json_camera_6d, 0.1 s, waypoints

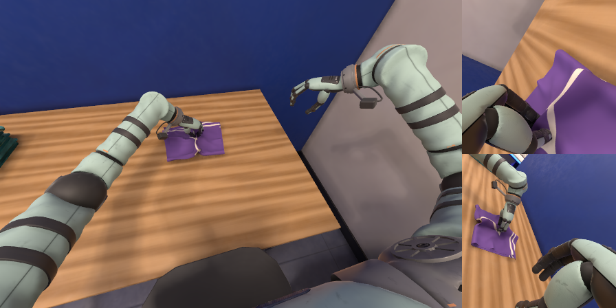R 212 -144 489, -25 48 84, -84 -53 6, 38, tips 13 14 105, 18 65 105, 3 65 105. L -145 -73 655, -8 44 89, -96 19 -18, 0, tips 13 -37 102, 13 -49 105, 4 -46 104. Base. Head -15 45. Camera 1338, 4 -60 -80
{"right": {"position": [0.212, -0.144, 0.489], "rotation": [-0.477, 0.697, -0.535, -0.844, -0.533, 0.057], "gripper": 0.038, "thumb": [0.013, 0.014, 0.105], "index": [0.018, 0.065, 0.105], "middle": [0.003, 0.065, 0.105]}, "left": {"position": [-0.145, -0.073, 0.655], "rotation": [0.252, 0.875, -0.413, -0.964, 0.191, -0.184], "gripper": 0.000, "thumb": [0.013, -0.037, 0.102], "index": [0.013, -0.049, 0.105], "middle": [0.004, -0.046, 0.104]}, "base": [0.000, 0.000, 0.000], "head": [-0.262, 0.786]}

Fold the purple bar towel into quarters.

{"right": {"position": [0.211, -0.143, 0.488], "rotation": [-0.477, 0.698, -0.534, -0.844, -0.533, 0.057], "gripper": 0.038, "thumb": [0.013, 0.014, 0.105], "index": [0.018, 0.065, 0.105], "middle": [0.003, 0.065, 0.105]}, "left": {"position": [-0.144, -0.087, 0.636], "rotation": [0.253, 0.880, -0.402, -0.963, 0.191, -0.188], "gripper": 0.000, "thumb": [0.015, -0.057, 0.092], "index": [0.016, -0.032, 0.098], "middle": [0.004, -0.041, 0.102]}, "base": [0.000, 0.000, 0.000], "head": [-0.260, 0.785]}
